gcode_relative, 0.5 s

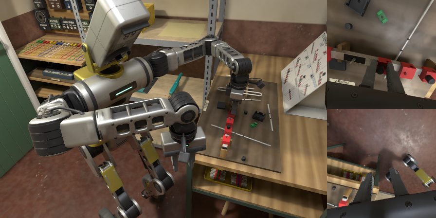R 455 -50 1011, 0 0 -100, -54 -84 0, 35. L 359 376 917, 0 0 -100, 45 -89 0, 22. Base. Camera 743 -359 1547, -60 52 -61, 68 73 -5

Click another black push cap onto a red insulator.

T2 G91 G1 X2.3 Y33.5 Z23.8 A0.0 B0.0 C0.0 S29.5
